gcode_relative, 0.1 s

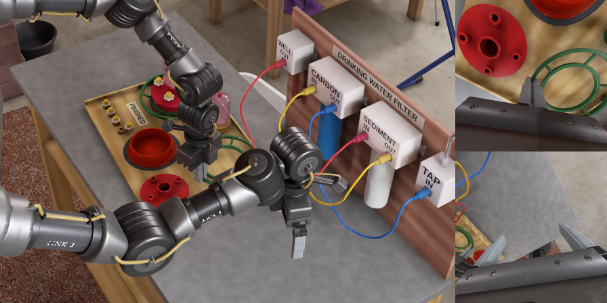R 647 -89 238, 0 0 -100, 0 -100 0, 110. L 523 269 44, 0 0 -100, 78 63 0, 3. Camera 354 -1004 1388, 13 70 -70, 98 -18 0

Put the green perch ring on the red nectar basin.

T2 G91 G1 X-16.7 Y1.6 Z11.5 A0.0 B0.0 C-1.8 S0.0
